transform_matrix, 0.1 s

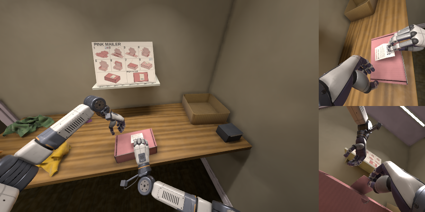R 566 44 938, 97 10 -24, 24 3 97, 0, tips 15 42 124, 21 53 125, 3 53 125, -12 50 121, -27 49 109. L 620 156 983, -15 20 -97, -57 78 25, 30, tips 15 -24 124, 21 -69 125, 4 -69 125, -12 -70 122, -28 -72 109. Base. Camera 138 -15 1460, 82 -14 -55, -17 -98 0
right matrix: -0.108 0.238 0.965 0.566 0.994 0.031 0.104 0.044 -0.005 0.971 -0.240 0.938; gripper: 0.000; thumb: 0.015 0.042 0.124; index: 0.021 0.053 0.125; middle: 0.003 0.053 0.125; ring: -0.012 0.050 0.121; little: -0.027 0.049 0.109
left matrix: -0.809 -0.569 -0.151 0.620 -0.588 0.782 0.204 0.156 0.002 0.254 -0.967 0.983; gripper: 0.030; thumb: 0.015 -0.024 0.124; index: 0.021 -0.069 0.125; middle: 0.004 -0.069 0.125; ring: -0.012 -0.070 0.122; little: -0.028 -0.072 0.109
base: 0.000 0.000 0.000

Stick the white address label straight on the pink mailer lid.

right matrix: -0.111 0.240 0.964 0.563 0.994 0.031 0.106 0.043 -0.005 0.970 -0.242 0.925; thumb: 0.016 0.057 0.118; index: 0.020 0.044 0.121; middle: 0.004 0.049 0.123
